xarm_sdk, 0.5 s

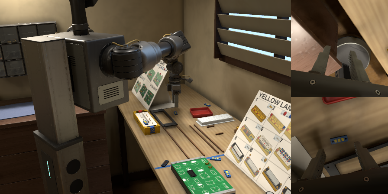R 595 2 836, -1 0 -100, -61 -79 0, 59. L 369 304 881, 0 0 -100, 21 -98 0, 37. Base. Camera -565 -1069 1415, 62 71 -32, 74 -67 -6
right.set_servo_cartesian([595.1, 2.2, 835.5, 179.9, 0.5, -37.5])
right.set_gripper_position(453)
left.set_servo_cartesian([369.0, 304.4, 880.8, 179.9, -0.2, 12.1])
left.set_gripper_position(288)
base.move(0.0, 0.0, 0.0)

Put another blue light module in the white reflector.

right.set_servo_cartesian([595.5, 2.6, 827.5, 180.3, 0.1, -37.7])
right.set_gripper_position(471)
left.set_servo_cartesian([368.6, 303.6, 881.2, 179.9, -0.1, 12.1])
